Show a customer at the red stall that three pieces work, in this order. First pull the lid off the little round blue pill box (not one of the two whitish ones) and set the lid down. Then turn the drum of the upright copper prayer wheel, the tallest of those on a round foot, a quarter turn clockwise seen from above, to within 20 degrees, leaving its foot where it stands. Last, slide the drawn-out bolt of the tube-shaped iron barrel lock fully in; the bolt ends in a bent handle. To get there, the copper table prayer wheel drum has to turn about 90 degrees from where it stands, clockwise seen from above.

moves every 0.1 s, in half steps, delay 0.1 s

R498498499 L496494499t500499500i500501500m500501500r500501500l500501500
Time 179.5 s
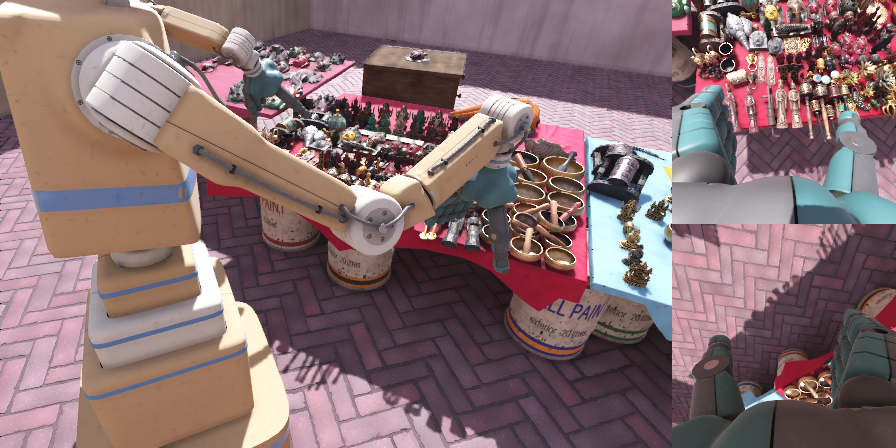C535 R581630431500600500459500591156t500404681i543593684m514593684r486593684l457593684e516592387 L463612579535578552584498447156t500597680i543407683m514407683r486407683l457407683e360542561

R494500508505504503500t500506500i500494500m500494500r500494500l500494500 Lt500494500i500506500m500506500r500506500l500506500
R489506524512512507500t500511500i500489500m500489500r500489500l500489500 Lt500488500i500512500m500512500r500512500l500512500
R480514544521522514500t500511500i500489500m500489500r500489500l500489500 Lt500488500i500512500m500512500r500512500l500512500
R471520561527530521500t500510499i500489499m500489499r500489499l500489499 Lt500489500i500511500m500511500r500511500l500511500
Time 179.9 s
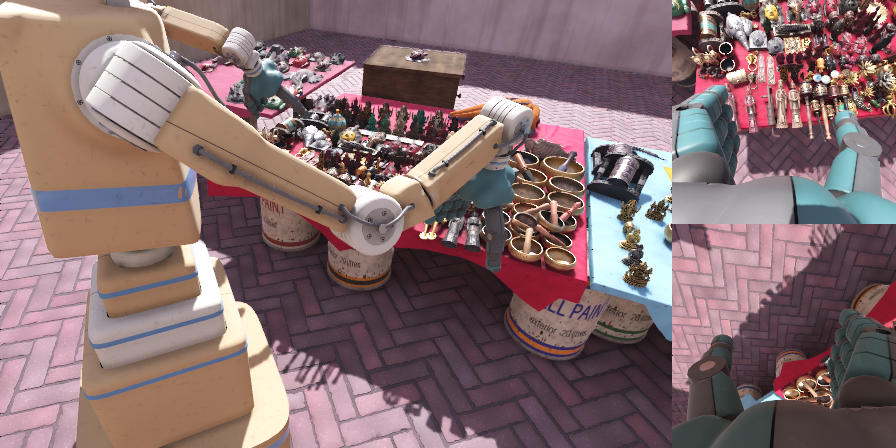C535 R579632436495599509467490594145t500412681i543584684m514584684r486584684l457584684e516592387 L463612579535578551585498447145t500588681i543417684m514417684r486417684l457417684e360543561

R467518569530534524500t500509499i500489500m500489500r500489500l500489500 Lt500490499i500511500m500511500r500511500l500511500
R465512569529536527500t500510499i500489500m500489500r500489500l500489500 Lt500490500i500511500m500511500r500511500l500511500
R464506567528536531500t500510499i500488500m500488500r500488500l500488500 Lt500490500i500511500m500511500r500511500l500511500
R465500565526536532500t500511500i500489500m500489500r500489500l500489500 Lt500490500i500511500m500511500r500511500l500511500
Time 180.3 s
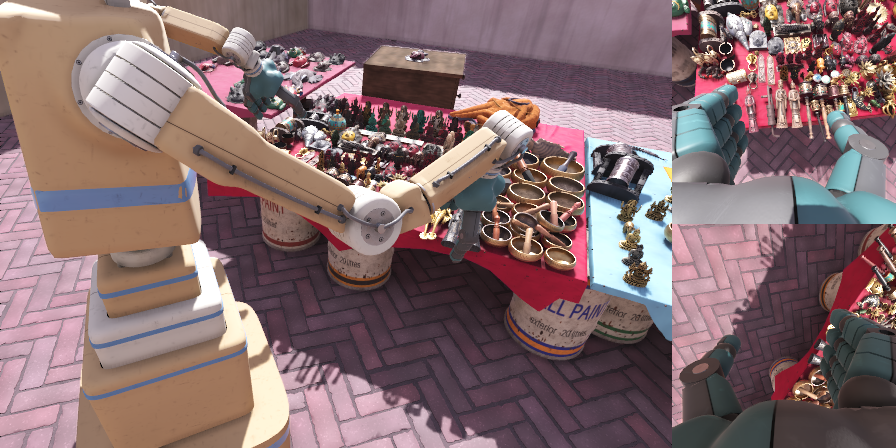C535 R572635452481593532497467594123t500423681i543571684m514571684r486571684l457571684e516592388 L463613579535578551585498447122t500577681i543429684m514429684r486429684l457429684e360543561

R468494560525536534500t500511500i500489500m500489500r500489500l500489500 Lt500490500i500510500m500510500r500510500l500510500
R468490558524536537500t500511500i500489500m500489500r500489500l500489500 Lt500490500i500504500m500504500r500504500l500504500
R472486552522534537500t500511500i500489500m500489500r500489500l500489500 Lt500501500i500499500m500499500r500499500l500499500
R473484550522534537500t500511500i500489500m500489500r500489500l500489500 Lt500495500i500502500m500502500r500502500l500502500
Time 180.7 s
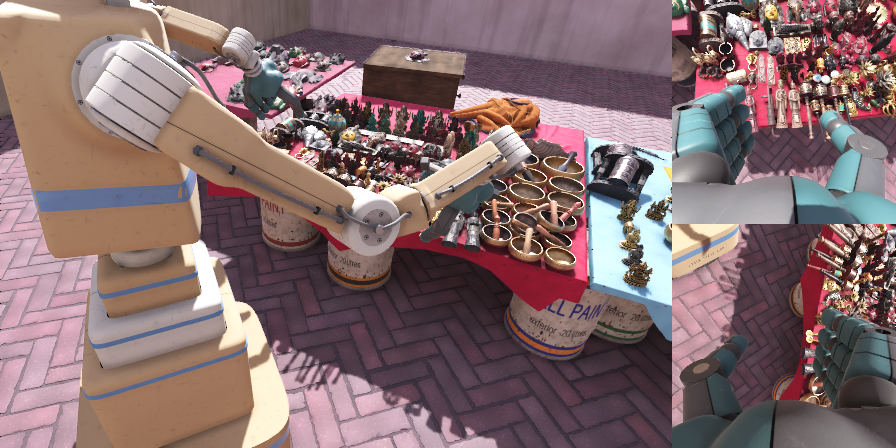C535 R565633465469579552531457584099t500434681i543558684m514558684r486558684l457558684e515593388 L463613579535578551585498447105t500568681i543437684m514437684r486437684l457437684e360543561

R477478549521532540500t500511500i500488500m500488500r500488500l500488500 Lt500499500
R480476544517530541500t500511500i500488500m500488500r500488500l500488500 Lt500497500
R483472541517530541500t500511500i500488500m500488500r500488500l500488500 Lt500497500
R486472538515530543500t500511500i500488500m500488500r500488500l500488500 Lt500495500i500502500m500502500r500502500l500502500
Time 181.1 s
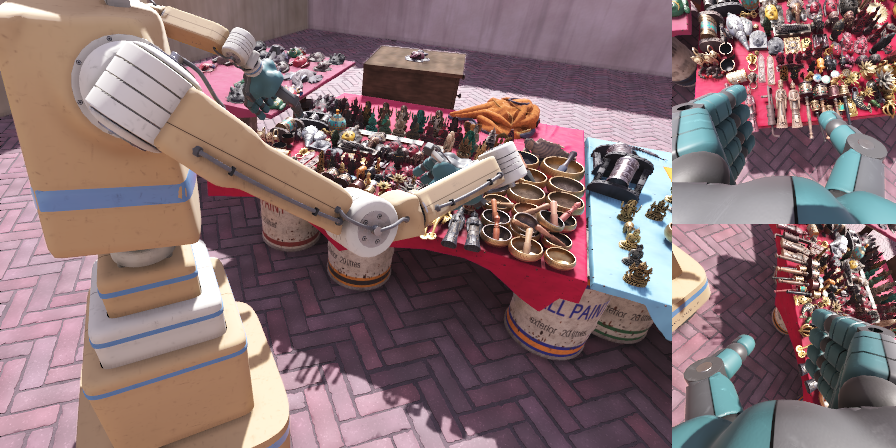C535 R561629476462561569562461568075t500444681i543545684m514545684r486545684l457545684e514594388 L463613579535578551585498447102t500567681i543439684m514439684r486439684l457439684e360543561

R490470535514528546500t500512500i500488500m500488500r500488500l500488500 Lt500486500i500506500m500506500r500506500l500506500
R493466531514528546500t500512500i500494500m500494500r500494500l500494500 Lt500501500i500499500m500499500r500499500l500499500
R496466528512526545500t500512500i500494500m500494500r500494500l500494500 Lt500494500i500502500m500502500r500502500l500502500
R499466523512524545500t500508500i500499500m500499500r500499500l500499500 Lt500504500i500497500m500497500r500497500l500497500
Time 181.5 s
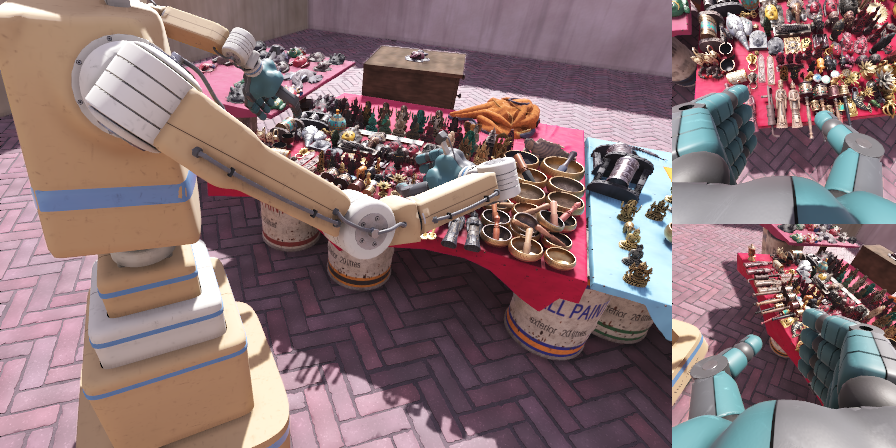C535 R560622483460541582585482550053t500456681i543535684m514535684r486535684l457535684e513595389 L463613579535578551585498447095t500562681i543440684m514440684r486440684l457440684e360543561

R503464522512524546500t500505499i500495499m500495499r500495499l500495499
R506466519513522548500i500498500m500498500r500498500l500498500
R511466515513520548500t500503499
R512466513510520547500t500510498i500496499m500496499r500496499l500496499
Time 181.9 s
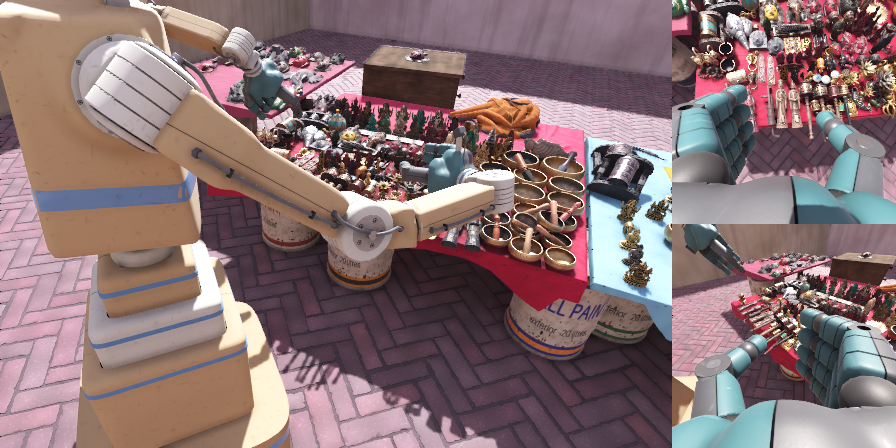C535 R562615488463519591593511535045t500461680i543532684m514532684r486532684l457532684e513596389 L463613579535578551585498447098t500563681i543439684m514439684r486439684l457439684e360543561

R511470509508518541500t500502500i500501500m500501500r500501500l500501500
R506476506507512531500t500503500i500499500m500499500r500499500l500499500
R505484503506508519500t500500501i500502500m500502500r500502500l500502500
R500492500502504508500i500501500m500501500r500501500l500501500
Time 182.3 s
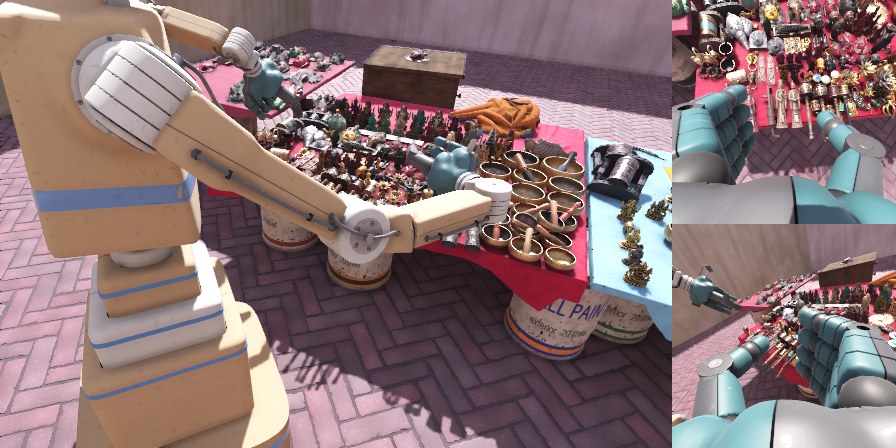C535 R564610490469507595591533527041t500464680i543531683m514531683r486531683l457531683e512597389 L463612579535578551585498447099t500564681i543439684m514439684r486439684l457439684e360543561

hold
hold
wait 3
R497494497
R496492495
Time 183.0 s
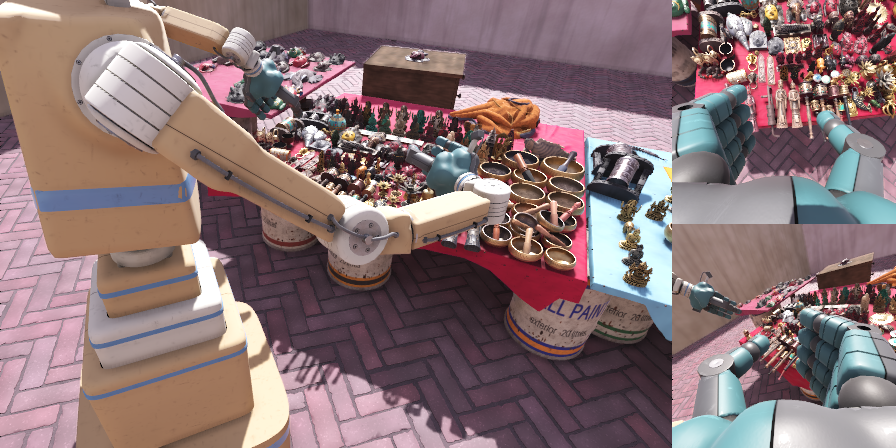C535 R564610490470507595591533527042t500464680i543532683m514532683r486532683l457532683e511598388 L463613579535578551585498447099t500564681i543439684m514439684r486439684l457439684e360543561

hold
hold
hold
hold
L496496495498500499500
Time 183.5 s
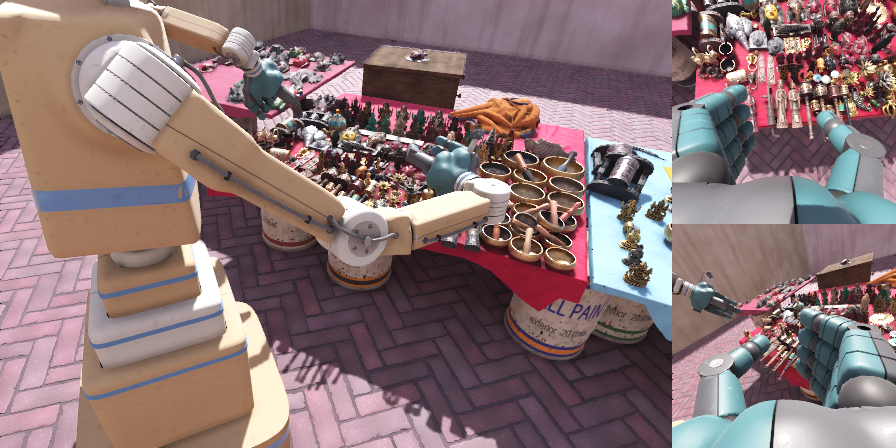C535 R564610490470507595591533527042t500464680i543532683m514532683r486532683l457532683e511598388 L463613579535578551585498447099t500564681i543439684m514439684r486439684l457439684e360543561

L500502487493498496500
L506510479485496492500
L511516467478496488500
L516518457472494483500
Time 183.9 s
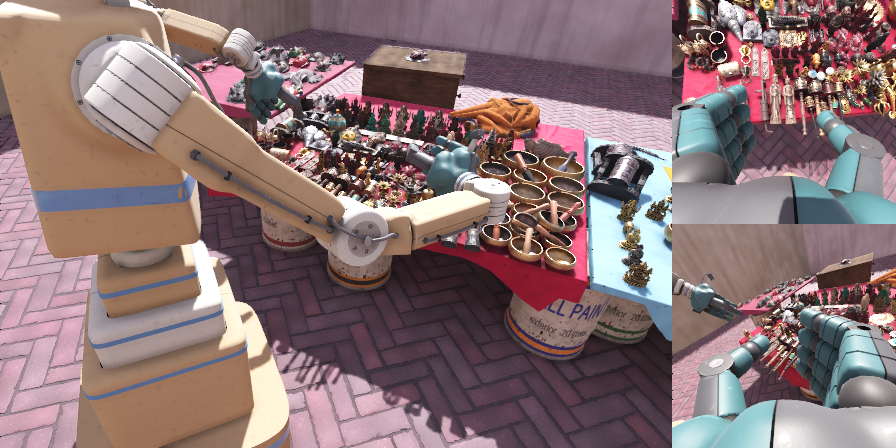C535 R564610490470507595591533527042t500464680i543532683m514532683r486532683l457532683e511598388 L465616574538582544585488449099t500564681i543439684m514439684r486439684l457439684e360545561

L523522447463492480500
L529522439455488476500
L537516430450486473500
L543508422443484469500
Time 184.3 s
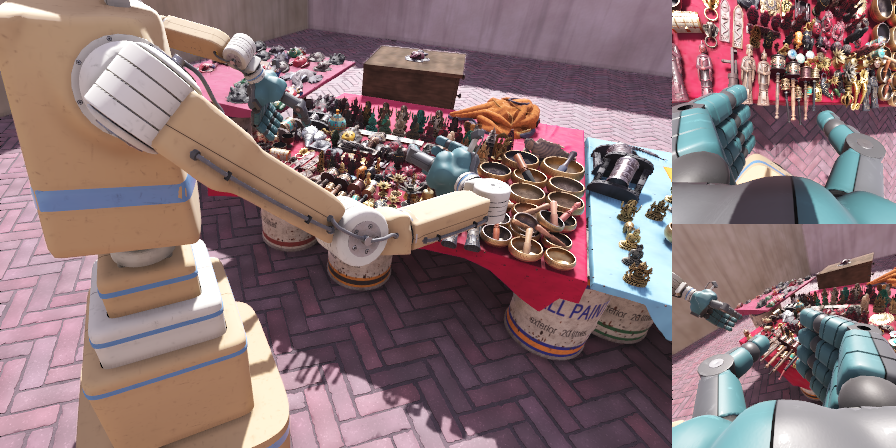C535 R564610490470507595591533527042t500464680i543532683m514532683r486532683l457532683e511598388 L472621561549584521584459465099t500564681i543439684m514439684r486439684l457439684e358552559

L551496420436480467500
L557480420428474463500
L565462424421470461500
L567446438416466459500
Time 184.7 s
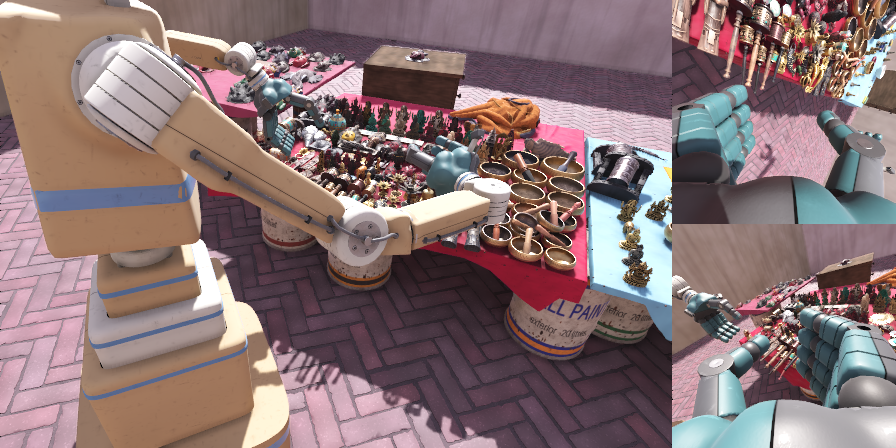C535 R564610490470507595591533527042t500464680i543532683m514532683r486532683l457532683e511598388 L485618544569572490572432510099t500564681i543439684m514439684r486439684l457439684e357562557

L568430456409462457500
L563416481406458458500
L557408510403454456500
L548408542399450456500
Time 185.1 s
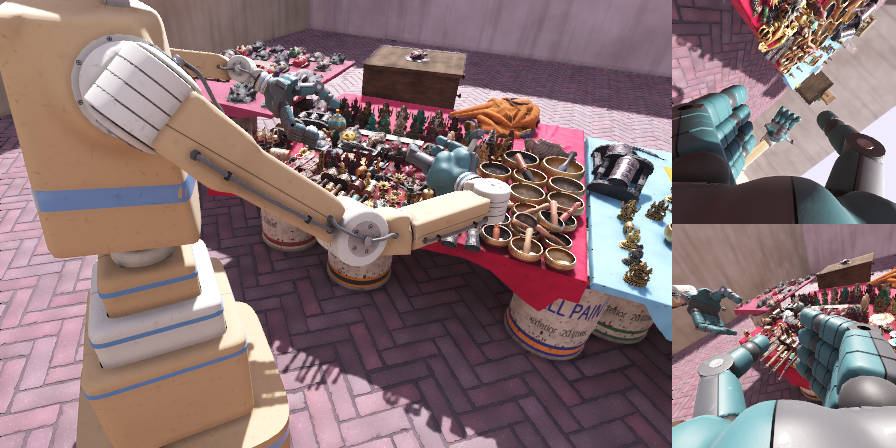C535 R564610490470507595591533527042t500464680i543532683m514532683r486532683l457532683e511598388 L500602539592533478538444574099t500564681i543439684m514439684r486439684l457439684e355574552

L534418575396446454500
L518434605394442455500
L501456632392440456500
L484478645399438458500
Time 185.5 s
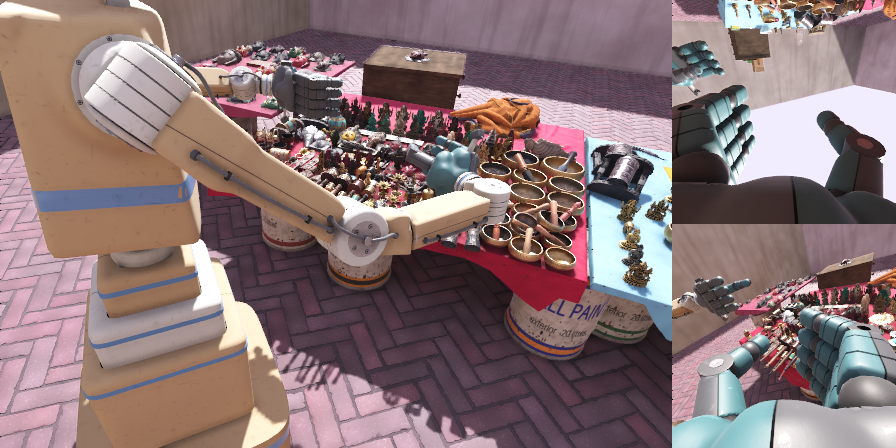C535 R564610490470507595591533527042t500464680i543532683m514532683r486532683l457532683e511598388 L504587561599495509492514599099t500564681i543439684m514439684r486439684l457439684e356587545

L475494650410438459500
L472504649423438461500
L478506634438440467500
L489504614449444476500
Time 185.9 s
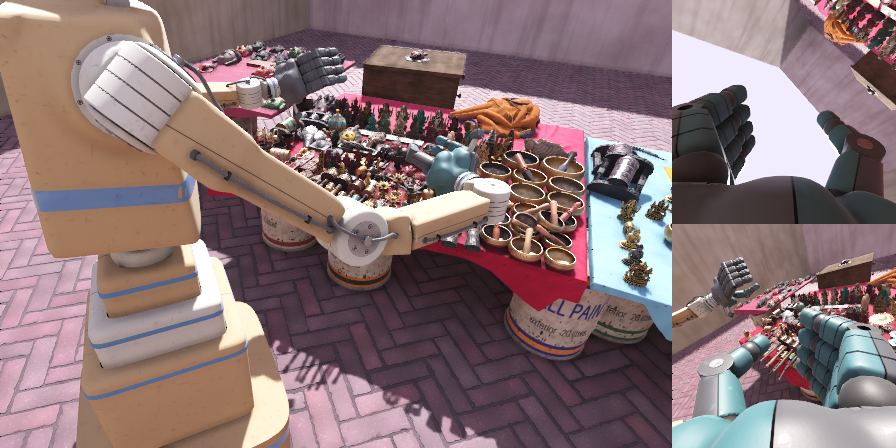C535 R564610490470507595591533527042t500464680i543532683m514532683r486532683l457532683e511598388 L500588593583488555468570563099t500564681i543439684m514439684r486439684l457439684e363598540

L500508594452448487500
L509518570455454495500
L514530546452462500500
L520544523449470505500
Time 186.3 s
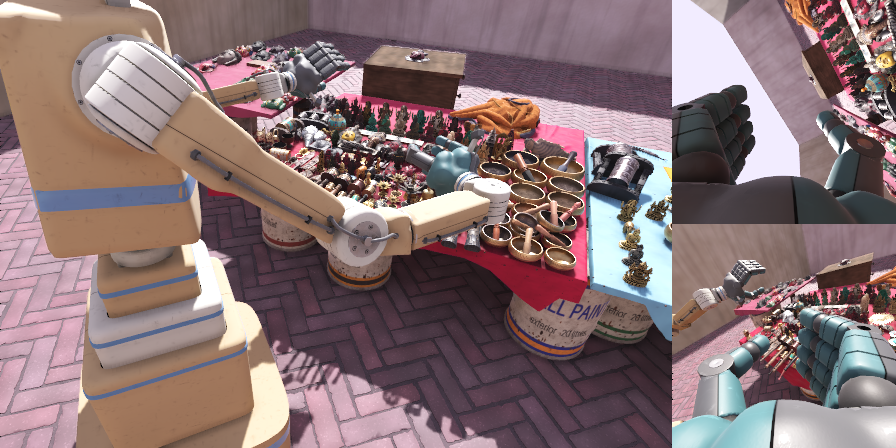C535 R564610490470507595591533527042t500464680i543532683m514532683r486532683l457532683e511598388 L501593611559509580458588521099t500564681i543439684m514439684r486439684l457439684e381604541

L526552504448478508500
L531558486446482508500
L534558473445486506500
L532552461448492508500
